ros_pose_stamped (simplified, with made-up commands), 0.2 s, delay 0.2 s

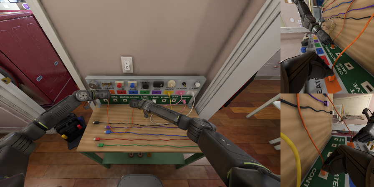R 613 48 865, 75 0 -66, 1 100 0, 0, tips 14 32 105, 14 44 106, 6 38 52, -9 36 47, -18 35 43. L 612 235 962, 76 0 -65, 1 100 1, 0, tips 16 -34 106, 14 -46 106, 5 -37 53, -9 -36 47, -18 -35 42. Base. Head 0 45. Camera 128 0 1463, 71 0 -71, 0 -100 0
right_pose: {position: {x: 0.6134, y: 0.0483, z: 0.8645}, orientation: {x: 0.004, y: 0.910, z: -0.001, w: 0.414}}
right_gripper: {position: 0.0000}
right_thumb: {thumb_x: 0.0139, thumb_y: 0.0321, thumb_z: 0.1047}
right_index: {index_x: 0.0141, index_y: 0.0441, index_z: 0.1057}
right_middle: {middle_x: 0.0055, middle_y: 0.0382, middle_z: 0.0523}
right_ring: {ring_x: -0.0089, ring_y: 0.0357, ring_z: 0.0469}
right_little: {little_x: -0.0185, little_y: 0.0349, little_z: 0.0428}
left_pose: {position: {x: 0.6120, y: 0.2347, z: 0.9620}, orientation: {x: 0.005, y: 0.908, z: 0.002, w: 0.418}}
left_gripper: {position: 0.0000}
left_thumb: {thumb_x: 0.0160, thumb_y: -0.0338, thumb_z: 0.1057}
left_index: {index_x: 0.0137, index_y: -0.0462, index_z: 0.1063}
left_middle: {middle_x: 0.0053, middle_y: -0.0373, middle_z: 0.0531}
left_ring: {ring_x: -0.0088, ring_y: -0.0358, ring_z: 0.0466}
left_little: {little_x: -0.0183, little_y: -0.0350, little_z: 0.0424}
base: {forward: 0.0000, left: 0.0000, turn_left: 0.000}
head: {pan: 0.000, tilt: 0.785}

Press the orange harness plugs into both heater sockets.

right_pose: {position: {x: 0.6186, y: 0.0487, z: 0.8622}, orientation: {x: 0.003, y: 0.910, z: 0.000, w: 0.415}}
right_thumb: {thumb_x: 0.0175, thumb_y: 0.0648, thumb_z: 0.0868}
right_index: {index_x: 0.0207, index_y: 0.0123, index_z: 0.0858}
right_middle: {middle_x: 0.0055, middle_y: 0.0382, middle_z: 0.0522}
right_ring: {ring_x: -0.0091, ring_y: 0.0360, ring_z: 0.0466}
right_little: {little_x: -0.0182, little_y: 0.0349, little_z: 0.0428}
left_pose: {position: {x: 0.6148, y: 0.2361, z: 0.9576}, orientation: {x: 0.005, y: 0.907, z: 0.002, w: 0.422}}
left_thumb: {thumb_x: 0.0149, thumb_y: -0.0518, thumb_z: 0.0977}
left_index: {index_x: 0.0167, index_y: -0.0282, index_z: 0.0983}
left_middle: {middle_x: 0.0053, middle_y: -0.0373, middle_z: 0.0571}
left_ring: {ring_x: -0.0088, ring_y: -0.0338, ring_z: 0.0486}
left_little: {little_x: -0.0183, little_y: -0.0350, little_z: 0.0434}
base: {forward: -0.0005, left: 0.0000, turn_left: 0.000}
head: {pan: 0.002, tilt: 0.787}
